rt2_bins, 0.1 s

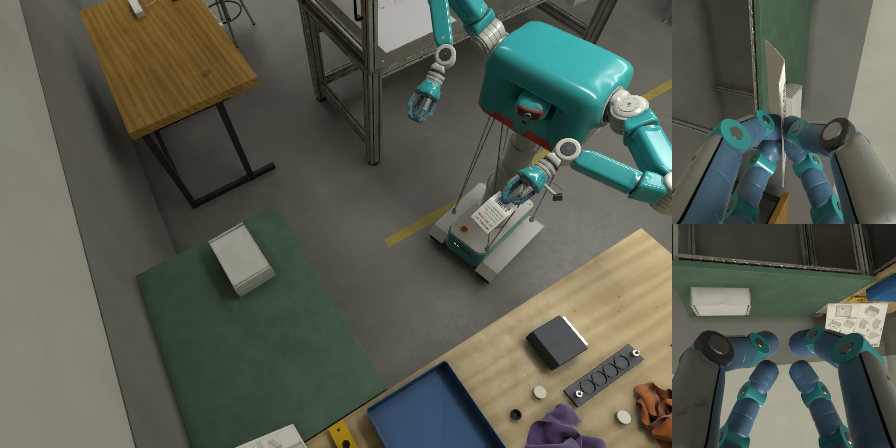R 469 -221 344, 76 14 -64, 38 70 60, 15, tips 0 -14 123, 14 0 123, 0 15 123, -15 0 123. L 531 197 333, 90 -17 -40, 41 65 64, 0, tips 0 6 123, 6 0 123, 0 -6 123, -6 0 123. Base. Camera 1299 435 1396, -28 -43 -86, -74 67 -9

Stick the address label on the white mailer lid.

0 128 127 128 128 128 128 223 128 128 128 128 128 128 128 128 128 128 128 128 128 128 128 128 128 128 255 128 128 128 128 128 128 128 128 128 128 128 128 128 129 121
